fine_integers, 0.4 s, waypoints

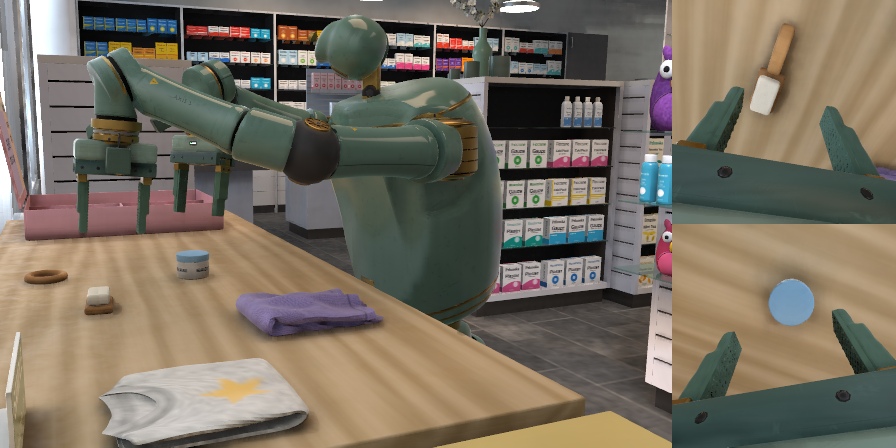R 541 98 120, 13 9 -99, 51 -86 -1, 83. L 693 213 116, 8 0 -100, -100 -1 -8, 70. Base. Camera 796 1230 267, -41 -90 -15, -91 41 1
54058,9762,12010,-29749,-8154,-2293,8295,69332,21271,11578,-21876,21736,-901,6967,0,0,0

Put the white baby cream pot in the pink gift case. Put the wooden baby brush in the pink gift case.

54534,9470,9428,-29599,-8598,-2258,7995,70641,22553,8983,-21452,22559,-483,6367,1,15,0
